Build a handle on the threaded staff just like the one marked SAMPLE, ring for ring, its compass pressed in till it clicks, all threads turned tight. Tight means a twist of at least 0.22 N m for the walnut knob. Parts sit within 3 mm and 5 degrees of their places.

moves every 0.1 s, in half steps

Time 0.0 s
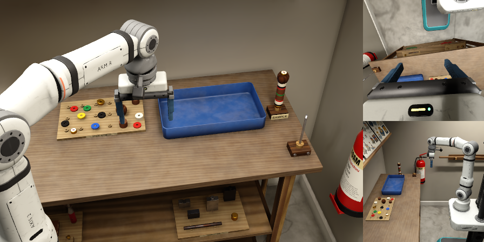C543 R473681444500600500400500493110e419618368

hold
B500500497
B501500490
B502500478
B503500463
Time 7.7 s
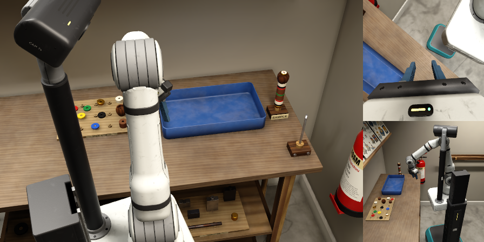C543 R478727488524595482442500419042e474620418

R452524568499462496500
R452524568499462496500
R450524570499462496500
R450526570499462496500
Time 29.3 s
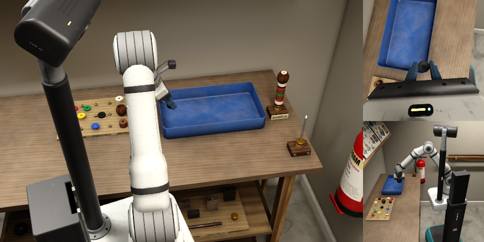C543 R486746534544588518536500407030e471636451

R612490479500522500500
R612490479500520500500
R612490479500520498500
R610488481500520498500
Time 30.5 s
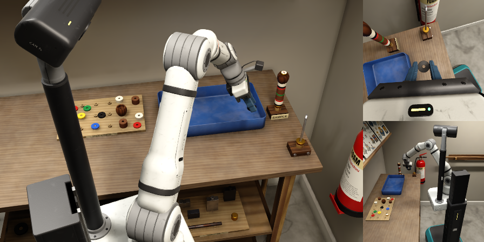C543 R559739521548588496493500400030e500638450

R610488479500516498500
R612490479500514500500
R610490479500514500500
R608490481500512498500
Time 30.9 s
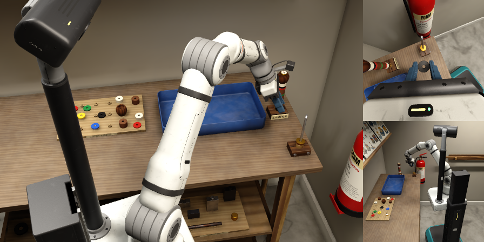C543 R579737517547588492483500401030e511643451

R601494483500510498500
R589500484502508500500
R561510489
R535516493500502498500
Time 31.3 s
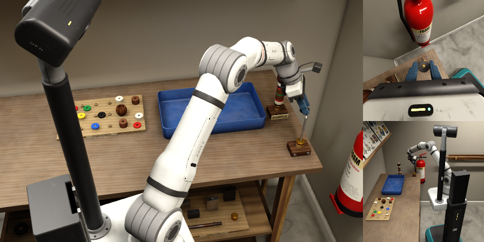C543 R600737513546588489476500403030e521648452

R512514498
hold
hold
hold
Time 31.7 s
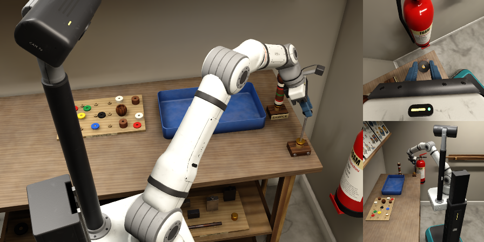C543 R602739513547588488476500403030e522650453

hold
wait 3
R500508500
R500518500
R502530500
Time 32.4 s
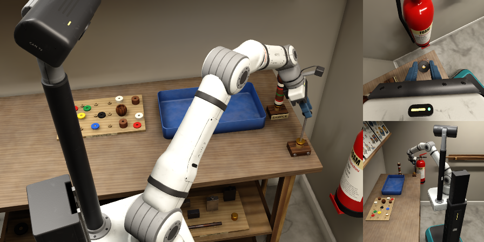C543 R602741513547588488476500403030e522650453

R500540500
R500558500
R500572500502500500500
R500582500
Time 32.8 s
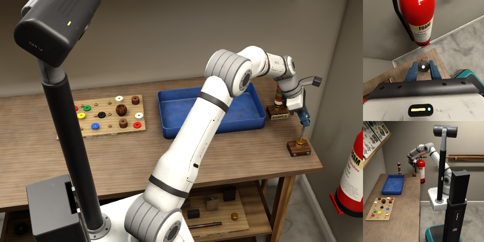C543 R602750513547588488476500403030e525655456

R500580500
R500574502
R500562502
R500546500
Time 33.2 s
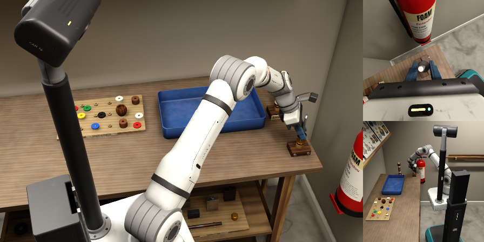C543 R602768513546588488476500403030e528662460

R500530500
R500514500
hold
R500500500
hold
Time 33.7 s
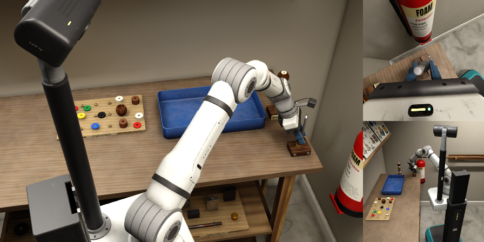C543 R602772513547588489476500403030e529664461

R500500500500500500512
hold
hold
hold
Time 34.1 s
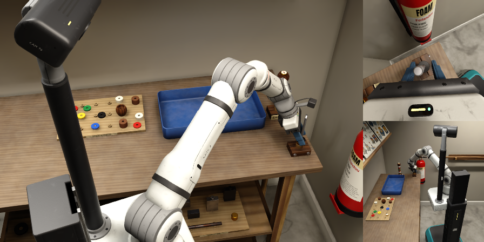C543 R602772513547588489476500403042e529664461

hold
hold
R488490504
R475478506
R455460511500498498500
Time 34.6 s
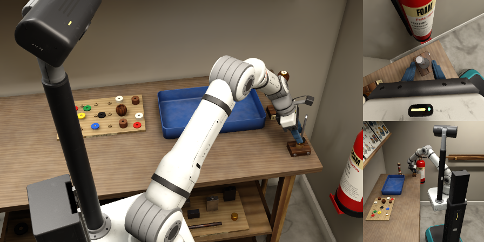C543 R598769514547588489476500403042e527662461

R437448514500496500500
R420444520500492500500
R407450526500488500500
R397470530500484500500
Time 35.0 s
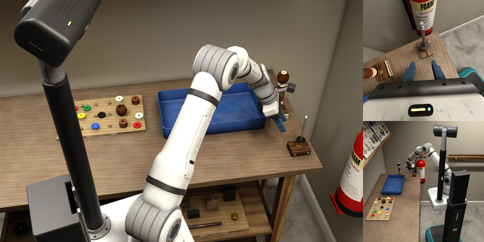C543 R581759519548587492483501402042e517652459

R394488532500484500500
R392502535500482500500
R390504537500480502500
R390506535498478502500
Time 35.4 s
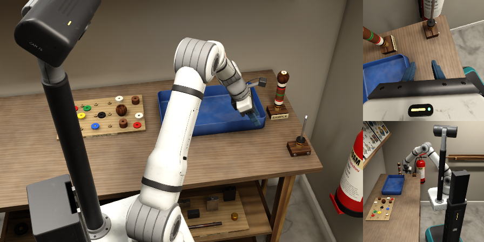C543 R559759526549587499496501400042e505647460

R390506535500478500500
R390506537500478500500
R390504535500478500500
R390506535500476502500
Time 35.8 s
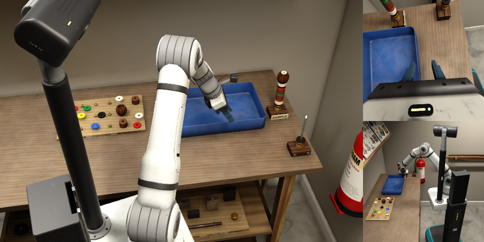C543 R536760533549587507512500401042e493646462

R390506535500476502500
R390506535498476500500
R390504535500476500500
R390506535500476502500
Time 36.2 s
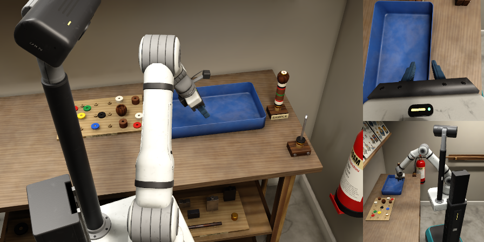C543 R513761541547587515530500404042e482646464

R392506535500476502500
R392506535500476500500
R390504535500478500500
R390504535500478500500
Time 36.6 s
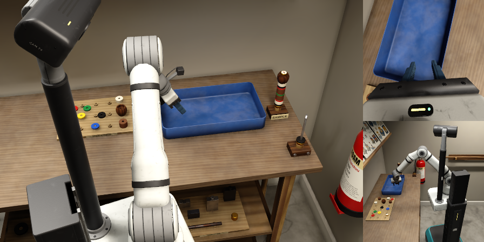C543 R490762548544587522545500411042e472648466

R390504535500480502500
R390506535500480502500
R390506535500482500500
R392510533500484500500
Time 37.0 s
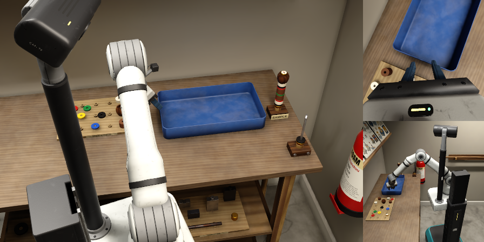C543 R467763555540587527557500418042e461652469

R400516532500486502500
R423536524500488500500
R450556516500492500500
R475556510
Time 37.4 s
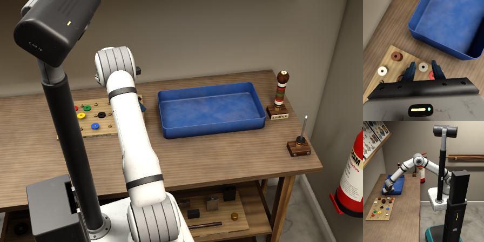C543 R453772560538587530562499422042e452660473

R492542503
R500520500
hold
hold
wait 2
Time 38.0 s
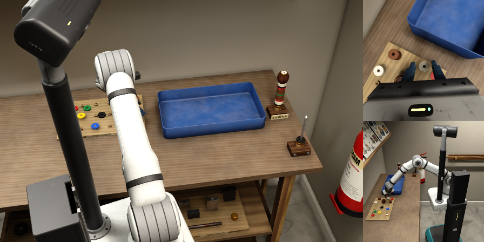C543 R453776560538588530562500422042e451664475

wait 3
R500506500500494500500
R500514498500490500500
R500522498500490500500
R500526498500492500500
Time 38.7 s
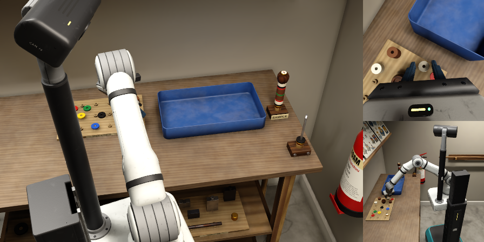C543 R453778560536588532566500425042e452664475

R500524498
R500520500
hold
R500504500
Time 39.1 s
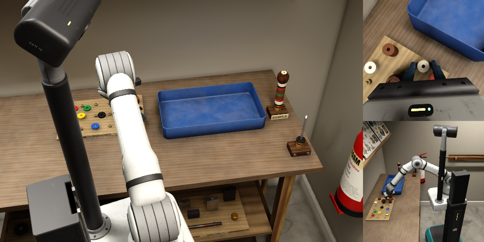C543 R452782560536588533568500427042e451666477

hold
R500500500500498500460
R500500500500498500460
R500500500500500500460
R500498500500500500467
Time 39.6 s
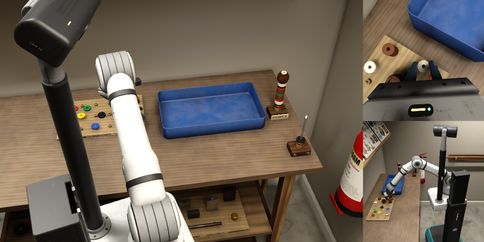C543 R453783560535588533568500427031e451666477

hold
hold
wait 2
R500486500
R500468500
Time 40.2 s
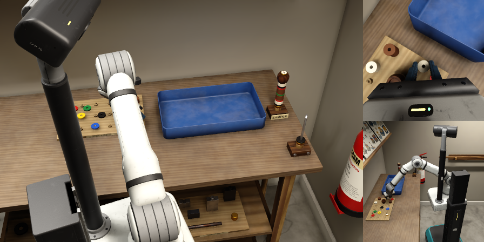C543 R452781560535588533568500427031e451666476

R502442498500504500500
R506422497500506500500
R515410494500508500500
R533412489500512500500
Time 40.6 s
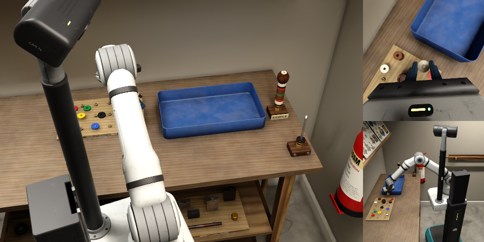C543 R455765559537587532565500424031e453657471

R556422481500514500500
R577436476500516500500
R595454471500518500500
R603472470498518500500
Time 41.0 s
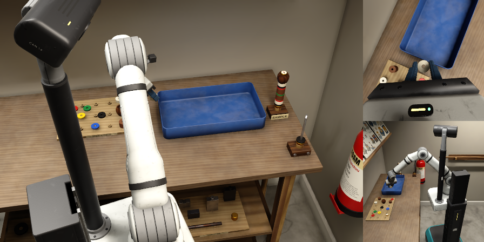C543 R469753555539587528557501418031e461648464

R608484467498520500500
R610486467500520500500
R610484465500522498500
R608484465500522498500
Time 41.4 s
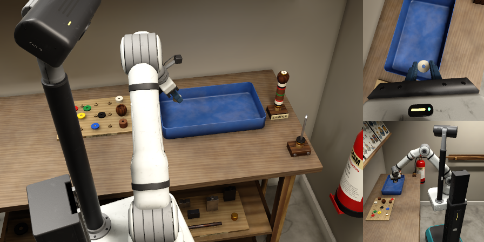C543 R494750547543588521543500410031e472643461

R608486467500524500500
R610486467500524500500
R610486465500524498500
R608484465500522498500
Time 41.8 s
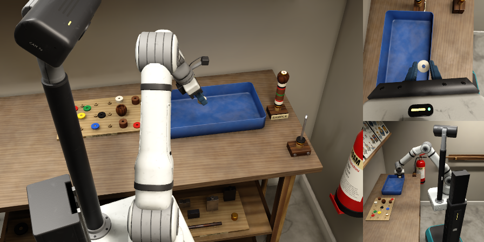C543 R517747540546588513527500404031e481640458

R608484465500522500500
R610484467500524500500
R610486467500524500500
R608486467500524498500
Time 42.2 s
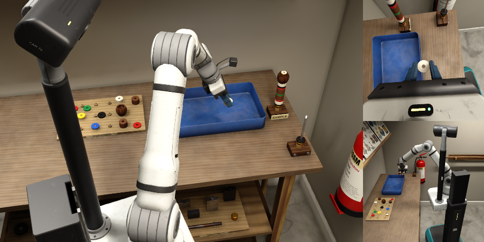C543 R539744533547588505510500401031e491639455

R608486465500522498500
R610484465500522500500
R610486465500520500500
R608484465500520500500
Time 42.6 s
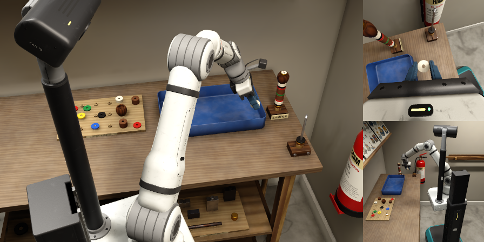C543 R562741526548588498495500400031e501641454

R608484465500520498500
R608484467500518498500
R608486467500516498500
R606486468500516500500
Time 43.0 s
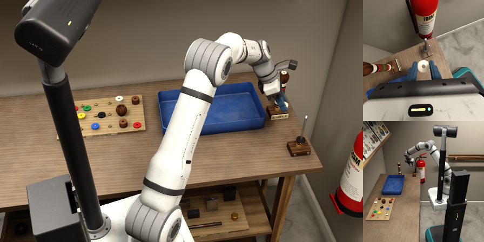C543 R585738519547588492482500402031e512644453

R598490469500514500500
R587496473500510500500
R562508480
R535514489500502498500
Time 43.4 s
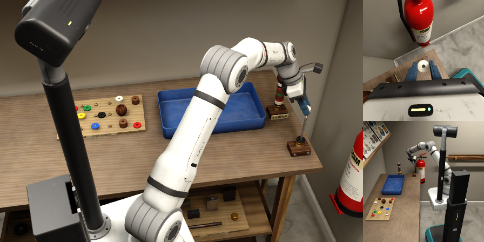C543 R601738514546588489476500403031e521649452

R514512496
hold
hold
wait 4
R500508498
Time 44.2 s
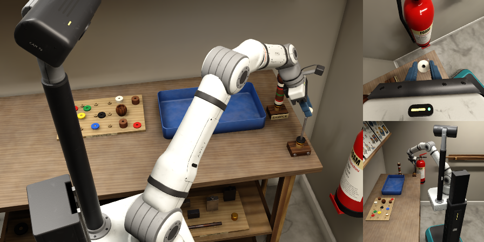C543 R602739513547588488476500403031e522650453

R500518498
R500528500
R500536500
R498552500
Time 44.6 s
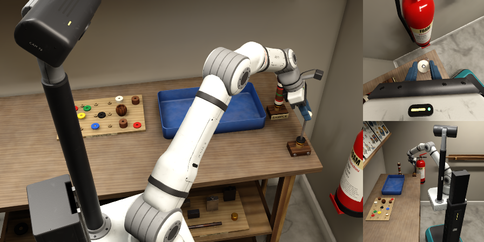C543 R602745513547588488476500403031e523652454

R500566500
R500576500
R500578500
R500572500
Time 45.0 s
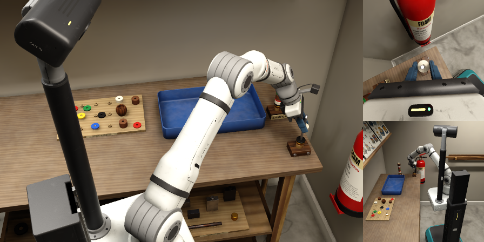C543 R602760513547588488476500403031e526658458

R500562500
R500546500
R500530500
R500514500
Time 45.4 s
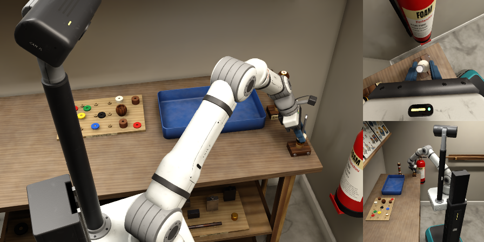C543 R602770513547588488476500403031e528663461

R500504500
hold
hold
R500500500500500500511
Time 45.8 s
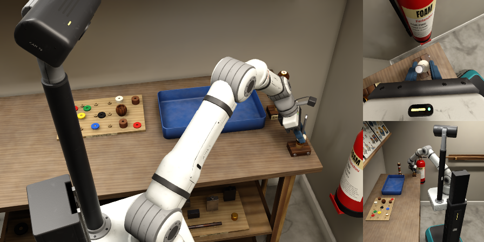C543 R602771513547588488476500403031e528663461

hold
hold
hold
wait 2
R488490504
